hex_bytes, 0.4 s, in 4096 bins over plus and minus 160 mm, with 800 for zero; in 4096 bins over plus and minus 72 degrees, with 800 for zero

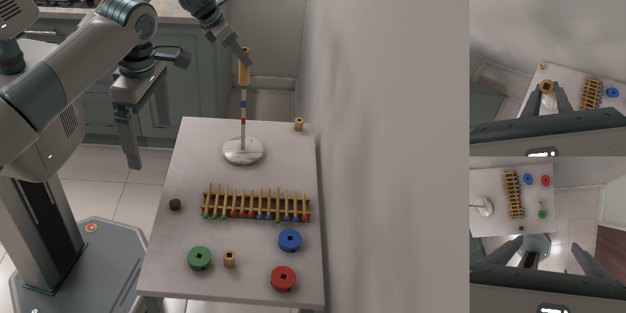R -170 599 675, 0 100 0, -30 0 -95, 128. L 28 705 1151, 51 84 19, 36 -1 -93, 31. Base. Camera 1082, 0 69 72, 100 0 0

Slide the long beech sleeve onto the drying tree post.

8008008008008008000006287FFAD3800800800D59800800800
